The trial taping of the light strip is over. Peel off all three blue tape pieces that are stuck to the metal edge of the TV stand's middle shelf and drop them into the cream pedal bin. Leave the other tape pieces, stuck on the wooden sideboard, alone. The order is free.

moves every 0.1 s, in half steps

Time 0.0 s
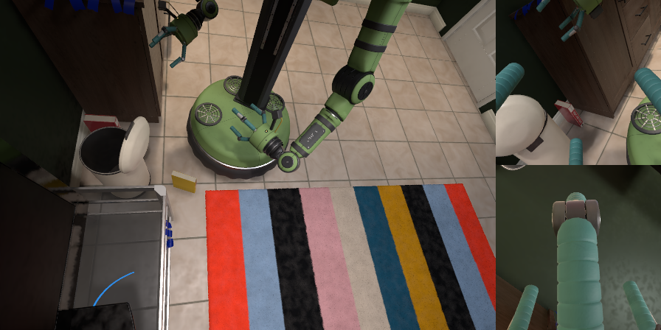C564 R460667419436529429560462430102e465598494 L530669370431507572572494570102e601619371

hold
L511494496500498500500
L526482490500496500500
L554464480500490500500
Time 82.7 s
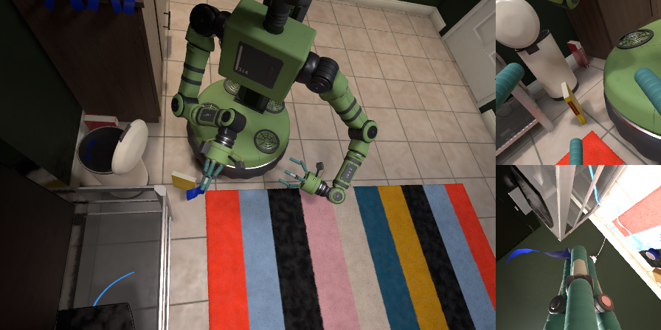C564 R508693314468547418517588544003e484709399 L589724349410507544544495590102e659688382

R500440500e500440500 L500440500e500440500
R500442500e498440500 L500440500e500440500
R500440500e500440500 L500440500e500440500
R500440500e500440500 L500440500e500440500
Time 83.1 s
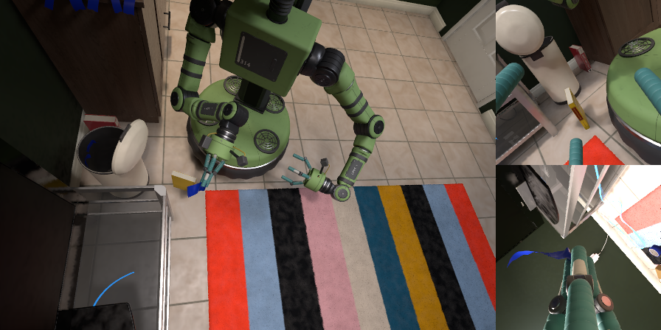C564 R508683314468547418517588544003e484699399 L589715349410507544544495590102e659678382

R500440500e500440500 L500440500e500440502
R500442500e500440502 L500442500e500442502
R500442500e500440502 L500442500e500440502
R500440500e500440500 L500440500e500438500
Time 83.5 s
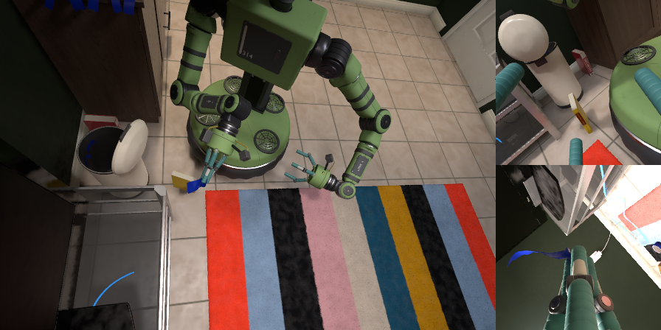C564 R508675314468547418517588544003e484690399 L589707349410507544544495590102e659669382

R500440500e500440500 L500440500e500440500
R500440500e500440500 L500440500e500440500
R500442500e498440500 L500442500e500442502
R500446500e497442504 L500448500e498446502
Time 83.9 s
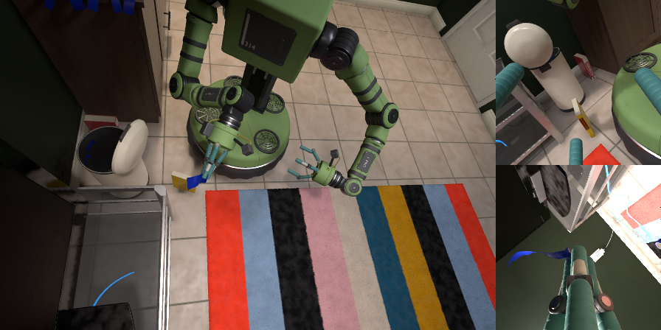C564 R508666314468547418517588544003e484681399 L589698349410507544544495590102e659660382

R500456500e497448506 L500456500e494452501
R500468500e497462506 L500468500e496464499
Le498478500
hold
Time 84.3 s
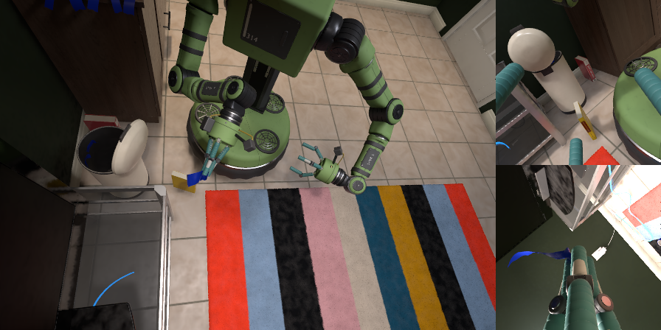C564 R508660314468547418517588544003e484674400 L589692349410507544544495590102e658654382

hold
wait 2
R494502501
R475512502502504500500
R444528507504508499500
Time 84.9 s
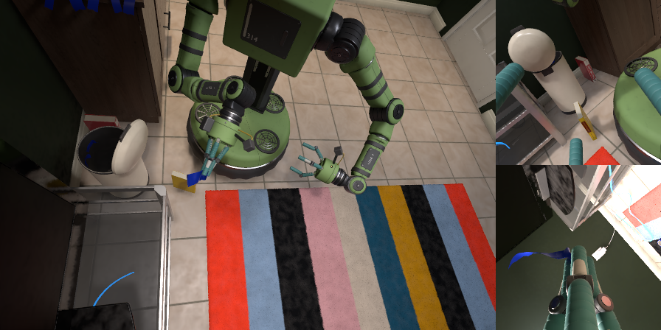C564 R507661314468547418517588544003e483674400 L589692349410507544544495590102e658654382

R407544513506516499500e453510537
R366560525511522498500e432512556
R329570541513530496500e415512571
R293576562515536494500e404510590
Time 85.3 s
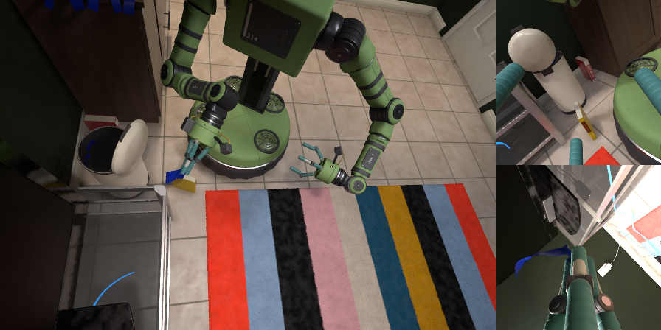C564 R493667316462550422521587545003e475676407 L589692349410507544544495590102e658654382

R267570586517540493500e396502605
R251558610519544493500e392490614
R248536629520546491500e392474616
R257512639520544489500e397460613
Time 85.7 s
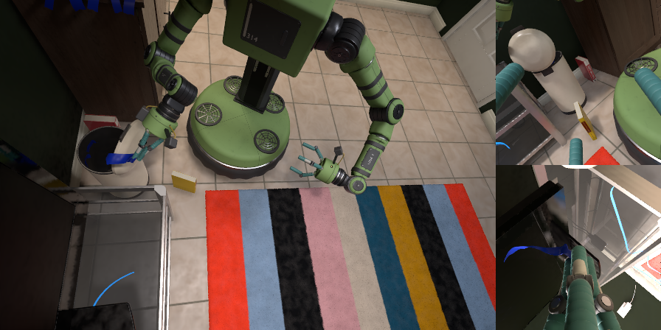C564 R453679331448560439536580547003e459676424 L589692349410507544544495590102e658654382

R279486640518542489500e404448604
R308466635518536489500e413438589
R340452622516530490500e425436575
R374446603513524492500e438438559
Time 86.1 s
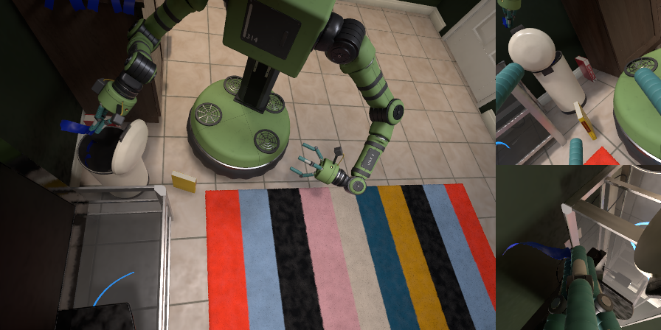C564 R427678347443567453549574546003e447669436 L589692348410507544543494590102e658654382

R500494502496502499500
R498498500498500498500
hold
hold
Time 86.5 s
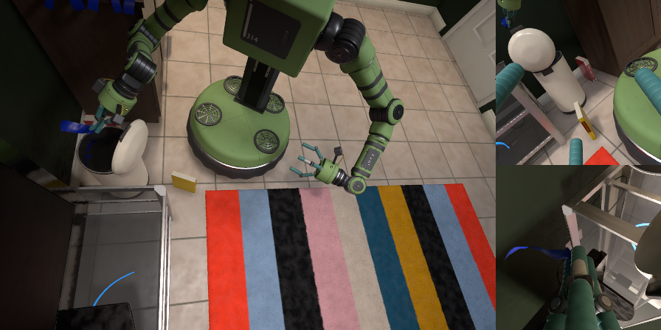C564 R426677347442567453549575545003e447669436 L589692349410507544544495590102e658654382

hold
R501500496
R502500490
R503498482
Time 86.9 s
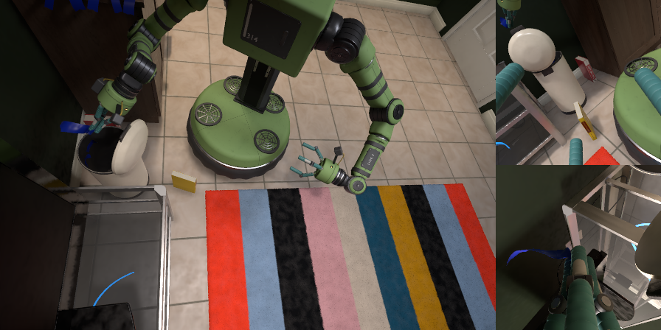C564 R426677347442567453549575545003e447669436 L589692349410507544544495590102e658654382

R504498478
hold
hold
hold
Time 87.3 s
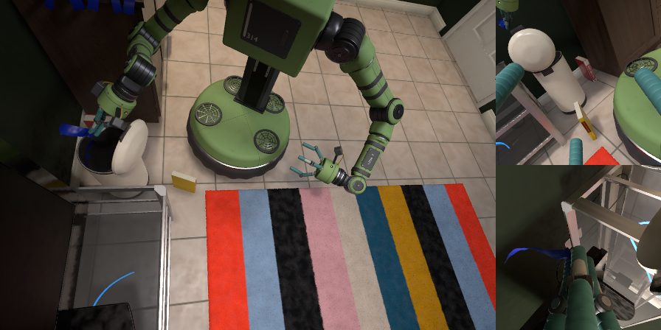C564 R427677344442567453549574545003e448670433 L589692349410507544544495590102e658654382

hold
R500500500
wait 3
Re513512496
Re536528490
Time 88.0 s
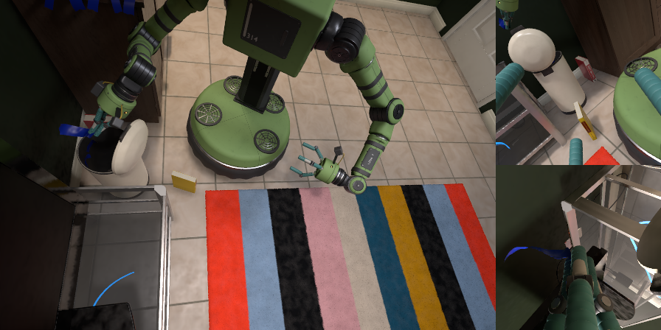C564 R427677344442567452549575545003e448670433 L589692349410507544544495590102e658654382

Re560544481
Re575550476
Re584550471
Re586546467
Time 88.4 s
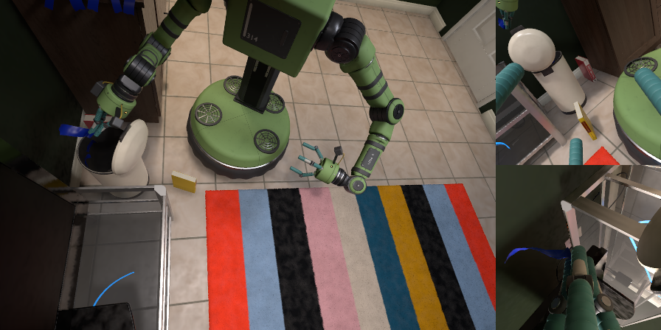C564 R427676344443567452549574545003e457677430 L589692349410507544544495590102e658654382

Re591540464
Re580532466
hold
hold
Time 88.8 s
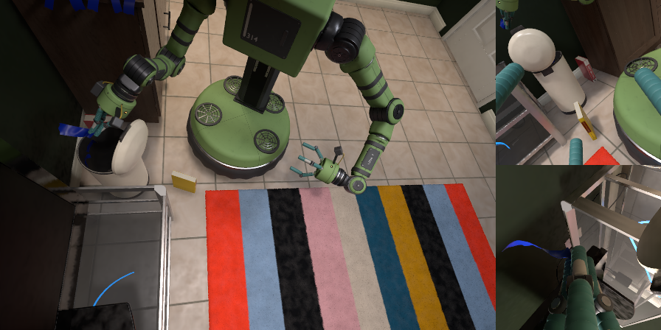C564 R427677344443567452549574545003e470682425 L589692349410507544544495590102e658654382

hold
hold
hold
R490508513505502495500
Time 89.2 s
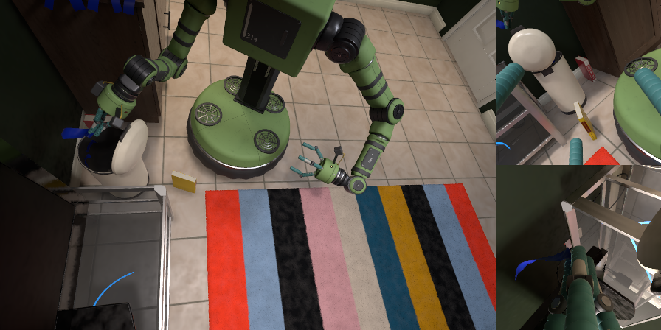C564 R427677344442567453549575545003e471682425 L589692349410507544544495590102e658654382

R479520529510504489500
R463542553517506481500
R456566572523510473500
R458588584528512466500
